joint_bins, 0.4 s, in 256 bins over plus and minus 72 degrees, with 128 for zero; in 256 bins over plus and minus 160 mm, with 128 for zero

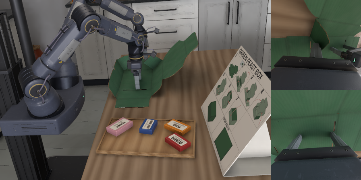R joints -29 55 10 82 -29 60 54, 460 78 15, 1 0 -100, 1 -100 0, 100. L joints 39 29 33 98 -13 48 -5, 497 249 57, 18 -41 -90, -4 -91 41, 0. Torso joints 414. Base. Camera 615 -1375 699, -11 89 -45, 99 8 -8

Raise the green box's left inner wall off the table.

128 128 128 128 128 128 128 232 138 131 125 112 123 152 117 0 128 128 128 128
